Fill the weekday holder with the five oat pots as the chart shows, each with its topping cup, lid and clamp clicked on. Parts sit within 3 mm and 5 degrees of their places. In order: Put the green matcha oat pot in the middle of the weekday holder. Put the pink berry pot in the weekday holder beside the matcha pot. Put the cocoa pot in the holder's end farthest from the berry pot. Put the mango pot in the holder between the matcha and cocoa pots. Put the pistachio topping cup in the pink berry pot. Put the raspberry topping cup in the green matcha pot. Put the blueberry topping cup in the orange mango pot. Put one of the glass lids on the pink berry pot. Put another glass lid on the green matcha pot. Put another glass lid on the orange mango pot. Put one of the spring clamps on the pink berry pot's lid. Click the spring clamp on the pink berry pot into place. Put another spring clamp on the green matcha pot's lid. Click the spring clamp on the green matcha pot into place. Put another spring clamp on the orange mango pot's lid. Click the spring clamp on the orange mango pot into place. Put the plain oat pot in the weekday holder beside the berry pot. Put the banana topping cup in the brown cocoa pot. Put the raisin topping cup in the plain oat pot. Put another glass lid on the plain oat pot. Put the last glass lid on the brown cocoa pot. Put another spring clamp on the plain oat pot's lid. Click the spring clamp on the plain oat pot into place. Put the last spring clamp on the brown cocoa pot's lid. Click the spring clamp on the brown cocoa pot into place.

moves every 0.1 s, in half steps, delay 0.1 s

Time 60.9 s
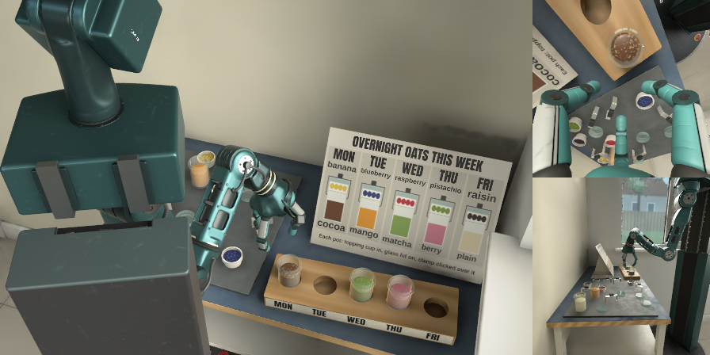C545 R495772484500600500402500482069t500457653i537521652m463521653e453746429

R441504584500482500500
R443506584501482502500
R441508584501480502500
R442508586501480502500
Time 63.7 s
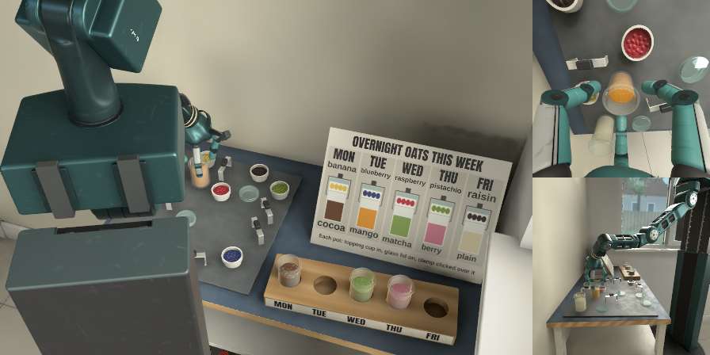C545 R448786554500600500421500439069t500457653i537521652m463521653e439715478

R500508500
hold
R500500500
Rt500503500i498499501m503498500
Rt500509500i493496501m508496500
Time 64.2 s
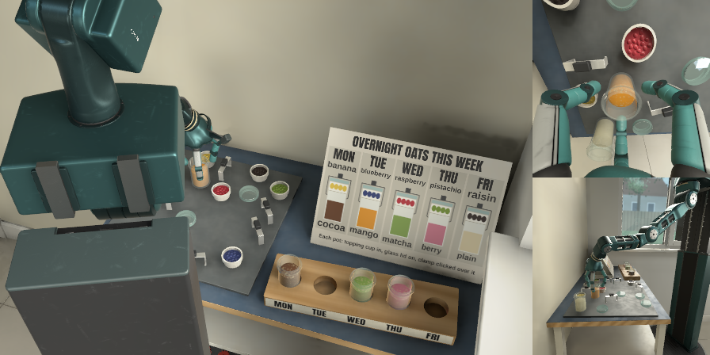C545 R448787554500600500421500439068t500457653i537521652m463521653e439715479

Rt500513500i490494500m511494500
Rt500502499i497498499m502499499
Rt500507498i491495497m508495497
Rt500501500i499500500m504498500
Rt500506499i494496499m506496499
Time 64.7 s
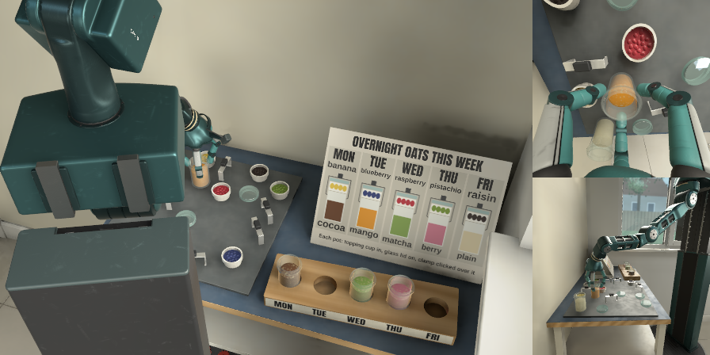C545 R448787554500600500421500439049t500467652i529517652m472516652e439715479

Rt500510497i488493496m512493496
Rt500514495i482490493m517490493
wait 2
R501486497
R506470494
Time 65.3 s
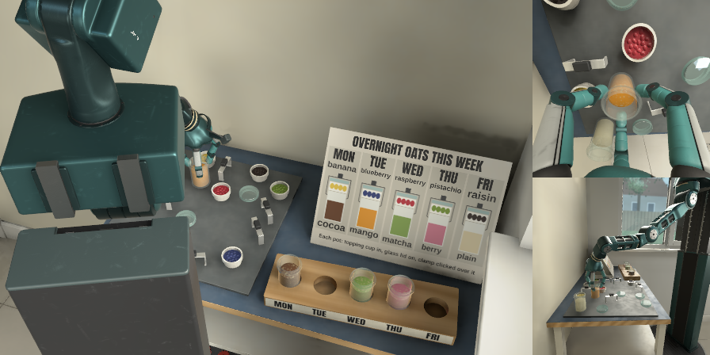C545 R448787554500600500421500439046t500469652i528516652m473516652e439716478

R520452479
R535438459500502500500
R550440441500506500500
R561448429500506500500
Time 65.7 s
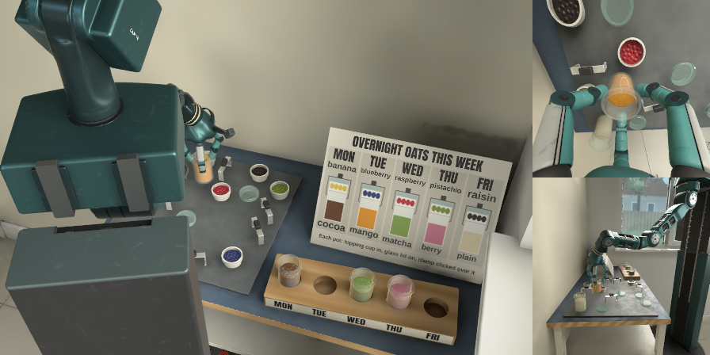C545 R453776548500600501420500440046t500469652i528516652m473516652e443725469

R565460422498508501500
R567466421497510499500
R569472421497512499500
R571478420498514501500
